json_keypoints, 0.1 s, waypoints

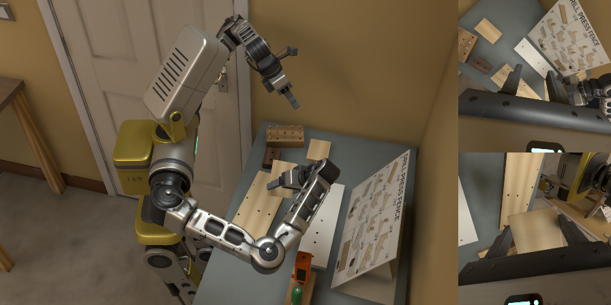R 371 -39 244, -54 35 -76, -84 -23 49, 82. L 405 153 434, 51 -11 -85, 23 -94 26, 44. Base. Camera 302 -1019 1445, -6 69 -73, 100 4 -5
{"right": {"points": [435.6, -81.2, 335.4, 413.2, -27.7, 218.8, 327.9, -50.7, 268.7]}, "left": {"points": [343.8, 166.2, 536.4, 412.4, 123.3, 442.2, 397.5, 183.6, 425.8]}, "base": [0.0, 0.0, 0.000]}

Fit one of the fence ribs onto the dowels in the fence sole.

{"right": {"points": [446.0, -63.9, 344.8, 413.0, -1.2, 237.7, 341.1, -10.9, 293.2]}, "left": {"points": [343.8, 165.9, 536.4, 412.6, 123.1, 442.3, 397.5, 183.4, 425.8]}, "base": [0.1, 0.0, 0.001]}
